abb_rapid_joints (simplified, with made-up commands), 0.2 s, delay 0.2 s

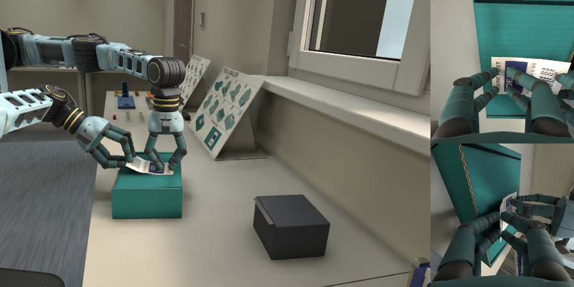R joints 77 29 -96 121 19 -85 92, 506 -16 99, 81 10 -57, 57 7 82, 0, tips 18 -9 129, 19 4 128, -19 4 128, -19 -9 130. L joints 93 -7 -100 34 100 -86 52, 592 1 88, 1 0 -100, -98 -21 -1, 12, tips 19 14 131, 19 -14 131, -19 -13 130, -19 15 131. Torso joints 549. Base. Camera 760 -758 397, -6 95 -31, 100 8 6
T_ROB_R: MoveAbsJ [77.0,28.5,-96.1,120.9,18.5,-84.6,91.9], v10, fine, tool0;
T_ROB_R: g_MoveTo 0.0;
T_ROB_R: Set_thumb [18.4,-9.2,129.3];
T_ROB_R: Set_index [18.6,4.4,128.4];
T_ROB_R: Set_middle [-18.6,4.4,128.1];
T_ROB_R: Set_ring [-18.6,-9.1,130.2];
T_ROB_L: MoveAbsJ [92.5,-6.9,-100.4,33.6,100.1,-85.6,51.9], v10, fine, tool0;
T_ROB_L: g_MoveTo 11.9;
T_ROB_L: Set_thumb [18.8,14.3,130.7];
T_ROB_L: Set_index [18.6,-13.8,130.6];
T_ROB_L: Set_middle [-18.6,-13.5,130.4];
T_ROB_L: Set_ring [-18.6,14.6,131.0];
Set_torso [549.3];
Set_base [0.0,0.0,0.0];

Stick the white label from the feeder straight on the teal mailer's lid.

T_ROB_R: MoveAbsJ [77.5,28.5,-95.4,120.4,19.4,-84.3,91.2], v20, fine, tool0;
T_ROB_R: g_MoveTo 45.7;
T_ROB_R: Set_thumb [18.4,-36.7,130.3];
T_ROB_R: Set_index [18.6,29.4,131.3];
T_ROB_R: Set_middle [-18.6,29.4,131.1];
T_ROB_R: Set_ring [-18.6,-37.1,130.2];
T_ROB_L: MoveAbsJ [92.1,-7.3,-100.4,32.8,100.2,-85.6,51.4], v20, fine, tool0;
T_ROB_L: g_MoveTo 13.7;
T_ROB_L: Set_index [18.6,-15.8,131.6];
T_ROB_L: Set_middle [-18.6,-16.5,132.4];
T_ROB_L: Set_ring [-18.6,15.2,131.0];
Set_base [0.1,0.0,0.0];
